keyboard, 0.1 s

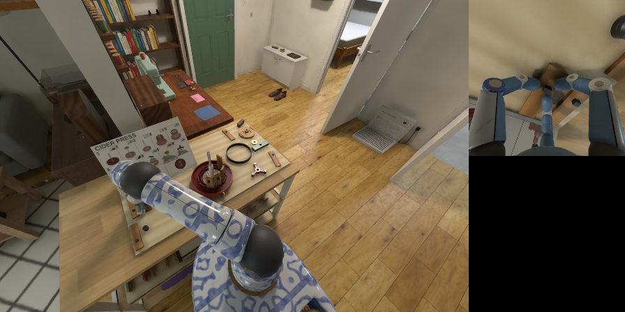R -446 833 397, -1 100 0, -83 -1 -55, 25, tips 0 -21 132, 18 11 132, -18 11 132. Base. Camera 854, 0 75 66, 100 0 0

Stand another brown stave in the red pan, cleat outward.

> x8 thumb 0 2 0 index -2 -2 0 middle 2 -1 0
